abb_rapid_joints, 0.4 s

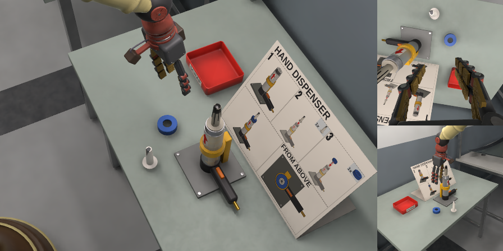R joints 27 29 24 76 -2 41 -14, 658 -333 1027, 14 -10 -98, 20 98 -7, 68. Torso joints 304. Camera 96 -819 2041, 41 32 -86, 65 -76 2
MoveAbsJ [27.4,28.6,24.2,76.4,-2.4,40.6,-14.3], vmax, fine, tool0;
g_MoveTo 67.9;
Set_torso [303.6];

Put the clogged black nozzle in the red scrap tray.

MoveAbsJ [33.3,26.5,20.8,73.4,-1.3,44.5,-6.2], vmax, fine, tool0;
g_MoveTo 46.1;
